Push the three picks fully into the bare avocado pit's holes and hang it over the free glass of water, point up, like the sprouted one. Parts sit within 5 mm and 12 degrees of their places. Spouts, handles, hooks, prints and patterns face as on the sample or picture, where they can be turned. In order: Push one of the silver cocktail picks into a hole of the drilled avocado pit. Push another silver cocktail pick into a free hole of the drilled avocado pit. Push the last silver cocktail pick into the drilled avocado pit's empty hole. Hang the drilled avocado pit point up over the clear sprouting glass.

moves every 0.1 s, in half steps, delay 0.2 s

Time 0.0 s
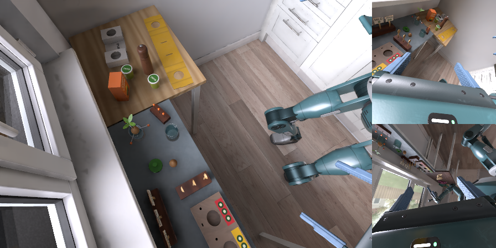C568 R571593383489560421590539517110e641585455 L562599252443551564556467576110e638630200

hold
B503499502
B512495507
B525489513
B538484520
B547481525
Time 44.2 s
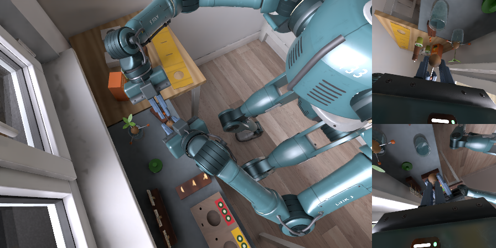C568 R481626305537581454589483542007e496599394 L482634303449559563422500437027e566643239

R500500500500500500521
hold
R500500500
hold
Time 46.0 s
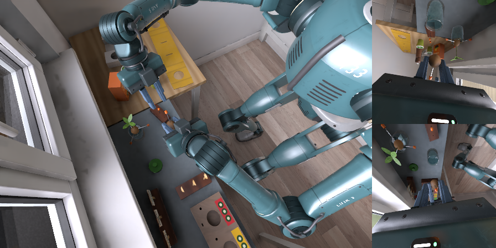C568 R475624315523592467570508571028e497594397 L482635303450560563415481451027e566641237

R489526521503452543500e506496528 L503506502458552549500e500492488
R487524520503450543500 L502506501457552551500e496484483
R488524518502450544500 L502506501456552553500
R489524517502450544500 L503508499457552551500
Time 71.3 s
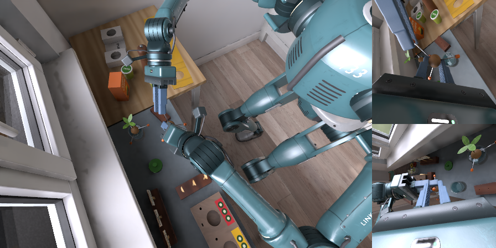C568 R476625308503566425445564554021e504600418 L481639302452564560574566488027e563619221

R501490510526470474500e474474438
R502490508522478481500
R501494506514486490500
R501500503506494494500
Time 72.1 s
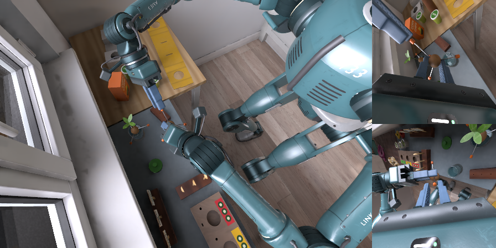C568 R477623311534576444445564554021e498595404 L481639302452564560574566488027e563619221

R500500500500500500479
hold
hold
hold
hold
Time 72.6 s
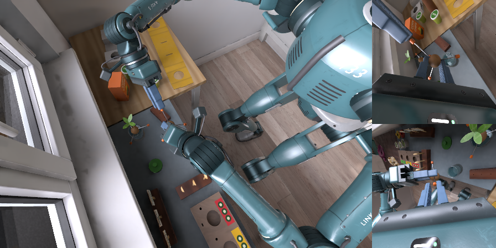C568 R477623311534576444445564553006e498595404 L481639302452564560574566488027e563619221

hold
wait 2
R501504498
R501508498
R502510497
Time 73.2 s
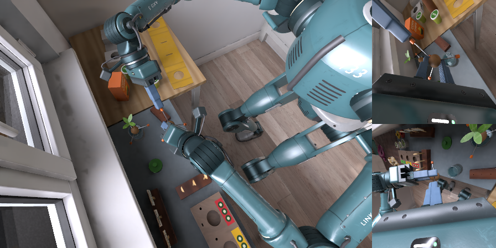C568 R477623311533576444445564553000e498595404 L481639302452564560574566488027e563619221

R503508495
R504512493
R505516492
R508520488
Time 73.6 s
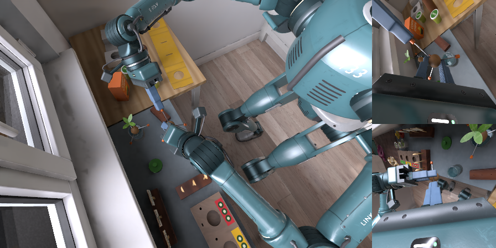C568 R477624310533576444445564553000e498596403 L481640301452565559574566488027e564620221

R509524487
R511526486
R510526488
R512524489
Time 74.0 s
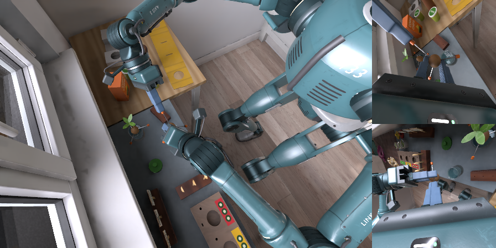C568 R477626309533576443445564553000e498597403 L482641301453566559575565487027e564620221

hold
R510518492
hold
hold
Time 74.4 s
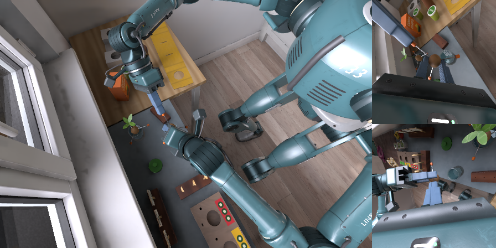C568 R478627308533576443445564553000e498597403 L482642300453567558575564487027e564620221

R511522490
R514526490
R515530488
R516528487
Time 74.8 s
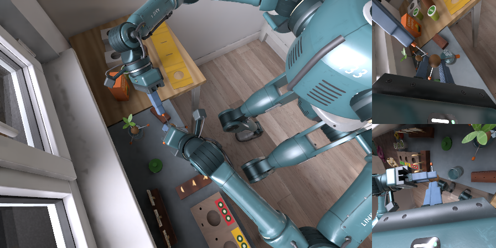C568 R478628308533576443445564553000e498598403 L482642300453567558576564487027e564620221

R516528487
R516530487
R516528487
hold
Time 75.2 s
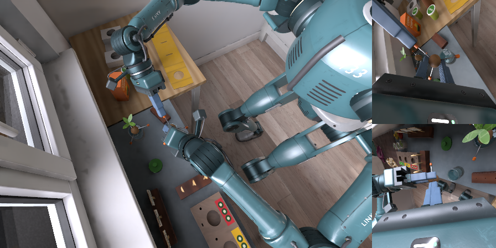C568 R478630307532575443445564553000e498598403 L482642300454567558576564486027e564620221

hold
R518528488
R518530488
R518530488
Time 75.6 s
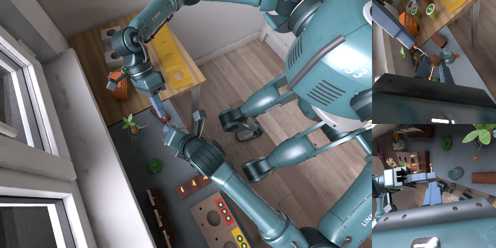C568 R478630307532575443445564553000e498598402 L482643300454568558576563486027e564620221

hold
hold
R513510494
R506494502
R500484507
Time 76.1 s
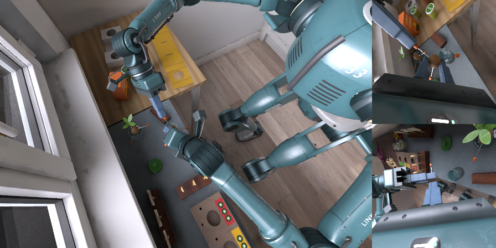C568 R478630307532575443445564553000e498598403 L482643300454568557576563486027e564620221

R496480509
R496486507
hold
R498498499
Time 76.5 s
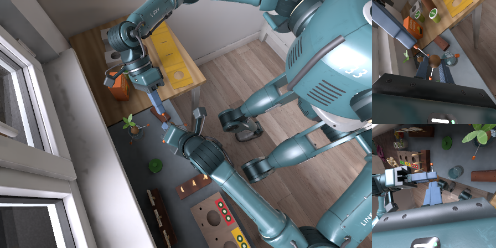C568 R478626309534576444445564553000e498597403 L481639302452564560574566488027e563619221

R500498500
hold
hold
R500500500500500500517
hold
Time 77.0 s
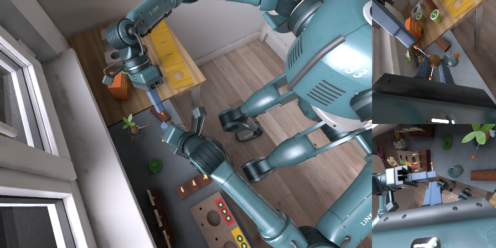C568 R477625309534576444445564553000e498597403 L481639302452564560574566488027e563619221

hold
hold
hold
hold
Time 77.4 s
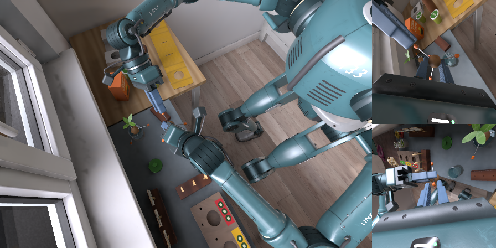C568 R477625309534576444445564553017e498597403 L481639302452564560574566488027e563619221

hold
R501502498
R503506495
R507514490
R509518489
R508516491
R504508493
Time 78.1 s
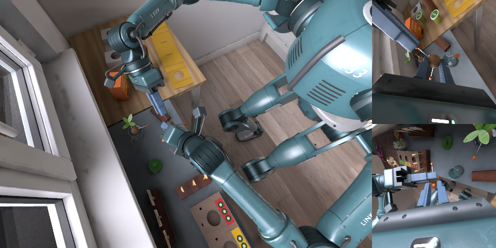C568 R479628307534576444445564553017e498598402 L481639302452564560574566488027e563619221

hold
hold
hold
R500500500500500500483
hold
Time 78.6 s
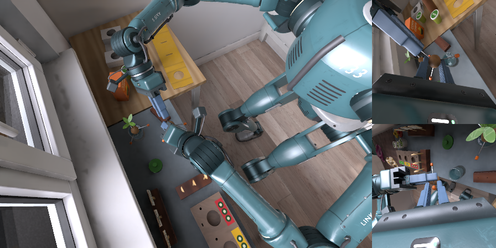C568 R479629307534576444445564553017e498598401 L481639302452564560574566488027e563619221

hold
hold
hold
hold
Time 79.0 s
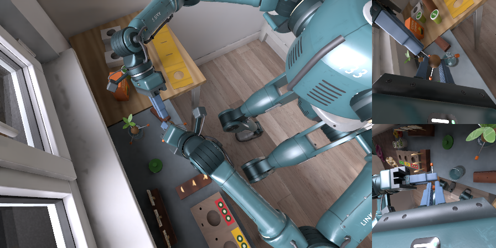C568 R479629307534576444445564553007e498598401 L481639302452564560574566488027e563619221

R498498503
R497496505
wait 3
R500500500 L501502498500500500510
R501502498 L502502497500500500509
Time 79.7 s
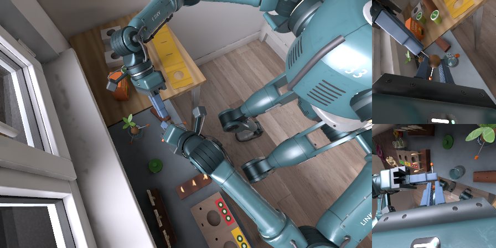C568 R479629307534576444445564553007e498598402 L481639302452564560574566488027e563619222

L503496495
L504492493
L503494495
hold
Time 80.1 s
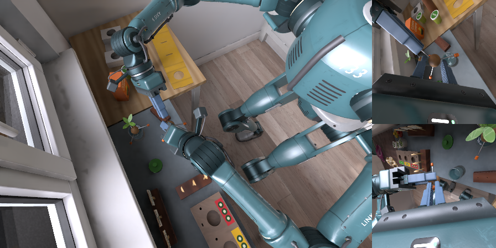C568 R479629307534576444445564554007e498598402 L482638301452564560574566488036e564619221

hold
L502500501498500499464
L501500503
hold
hold
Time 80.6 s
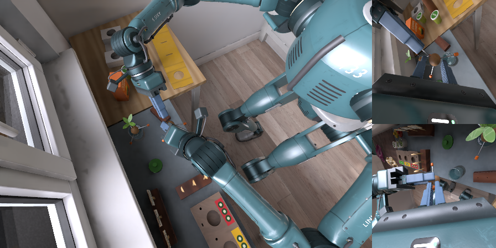C568 R479629307534576444445564553007e498598402 L482638301452565560574566488032e564619221

hold
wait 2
R500500500500500500520
hold
hold
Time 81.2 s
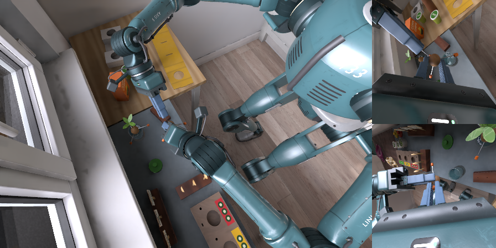C568 R479629307534576444445564554008e498598402 L482638301452565560574566488027e564619221

hold
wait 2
R499498502
R497494505
R490482512
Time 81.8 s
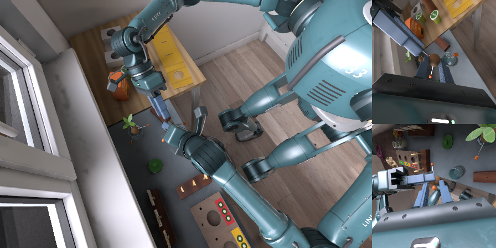C568 R479629307534576444445564554027e498598402 L482638301452565560574566488027e564619221

R480470523501502503500
R470464538502504511500e505470525 L500502500
R457468555502506523500 L500502500497500498500
R443474570505508537500 L499506502489498491500
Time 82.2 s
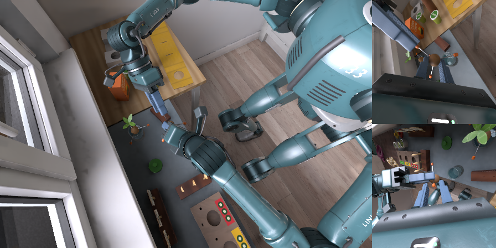C568 R476624310532577444444563554027e498595404 L482638301452565560574566488027e564619221

R431482584507512548500 L498510503480494482500
R426484592509514556500 L498516506471492474500
R421482599510514559500 L498518506464492467500
R421482596510514559500 L498520506462490463500
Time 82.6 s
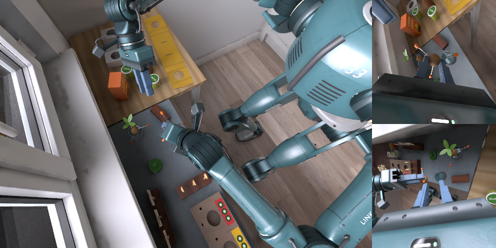C568 R463619326504584446433542561027e504590418 L482640302457574552580558484027e557614225

R427482591507514555500 L499518504462490463500
R443484573507510545500 L499518504461490465500
R460488550504508531500 L500518507462492466500
R478494526502504518500 L499524509466492471500
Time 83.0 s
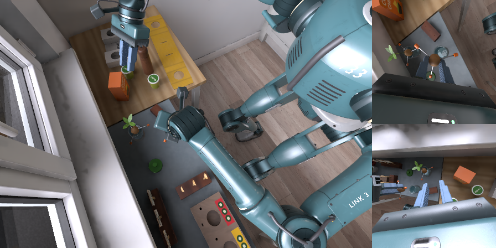C568 R448615346464580453429509570027e512590431 L481644303477594526593529478027e545604239

R491498511 L499530509475494476500
L497530508482496484500
L498524506489498491500
L498514506495498497500
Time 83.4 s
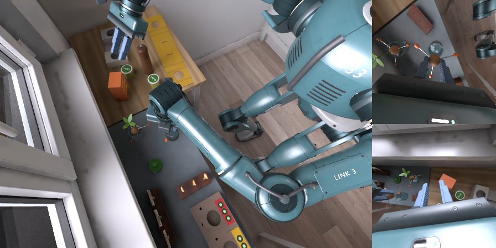C568 R443614351453576455430500572027e514590433 L481650305497600504598504479027e538601254

L499506502
L500502500500500500500
hold
L500500500
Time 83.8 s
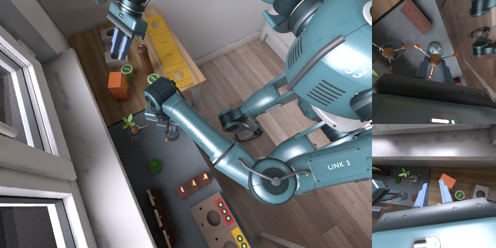C568 R443614351454576455430500572027e514590433 L481652306500600500598500480027e538601257

L500504500
L500512500
L502520501
L502526501
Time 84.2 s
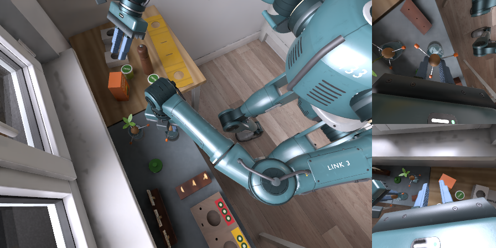C568 R443614351454576455430500572027e514590433 L481654306500600500598500480027e538601257

L502524501
L500520500
L500512500
hold
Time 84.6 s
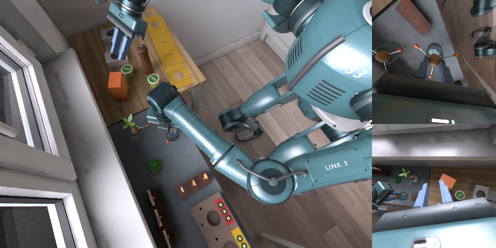C568 R443614351454576455430500572027e514590433 L481659306500600500598500480027e538604257

hold
hold
L500504500
L499510502
hold
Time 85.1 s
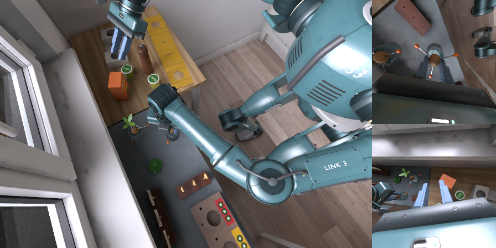C568 R443614351454576455430500572027e514590433 L481659306500600500598500480027e538604257

L500504500
hold
hold
L500502500500500500510
L500502500500500500507
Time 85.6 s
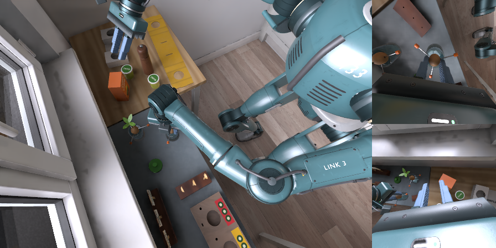C568 R444614351454576455430500572027e514590433 L481660306500600500598500480027e538605257

hold
hold
L500500500
L500496500
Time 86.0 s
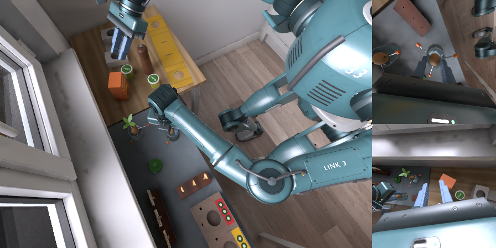C568 R444614351454576455430500572027e514590433 L481660306500600500598500480034e538605257

L500494500
hold
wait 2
L500490500500500500528
L501480498
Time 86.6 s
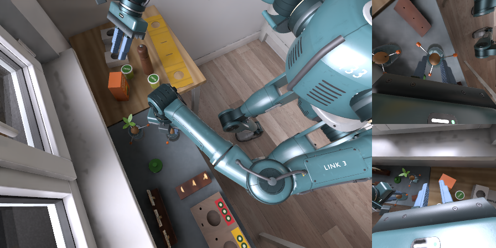C568 R443614351454576455430500572027e514590433 L481660306500600500598500480034e538604257

L504464498502500508500
L511452498506500520500
L520444494510500535500
L527442491514500548500
